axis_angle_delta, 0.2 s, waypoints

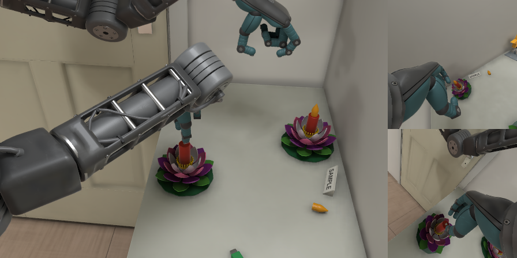R 552 35 132, 0 0 -100, -26 96 0, 27, tips 15 26 124, 24 68 125, 6 68 125, -10 40 66. L 703 146 245, 0 -6 -100, -100 -1 0, 25, tips 16 -19 107, 16 -75 107, 6 -43 74, -10 -40 66. Base. Camera 639 -572 647, -9 76 -64, 99 11 0

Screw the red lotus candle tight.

right position: 0.0 0.0 -0.3; rotation: 0.25 -0.50 -0.83 0.5; gripper: 2.9; thumb: 0.0 -0.2 0.0; index: 0.0 0.0 0.0; middle: 0.0 0.0 0.0; ring: 0.0 0.0 -0.1
left position: 0.0 0.0 0.0; gripper: 2.5; thumb: 0.0 -0.1 0.0; index: 0.0 0.0 0.1; middle: 0.0 0.0 0.0; ring: 0.0 0.0 -0.1
